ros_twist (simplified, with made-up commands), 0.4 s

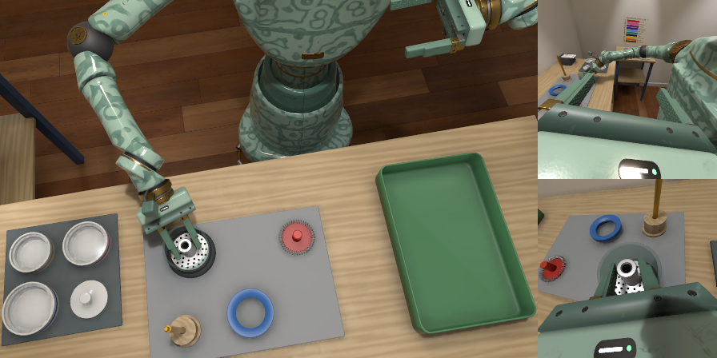R 651 -335 85, 75 33 -58, 40 -92 0, 37. L 344 113 371, 3 -98 -17, -99 -1 -13, 110. Camera 851 -173 1001, -35 3 -94, 8 100 0

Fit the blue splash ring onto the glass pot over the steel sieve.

right_twist: {linear: {x: 0.024, y: 0.055, z: 0.094}, angular: {x: 0.00, y: 0.02, z: -0.09}}
right_gripper: {position: 0.063}
left_twist: {linear: {x: 0.000, y: 0.000, z: 0.000}, angular: {x: 0.00, y: 0.00, z: 0.00}}
left_gripper: {position: 0.110}
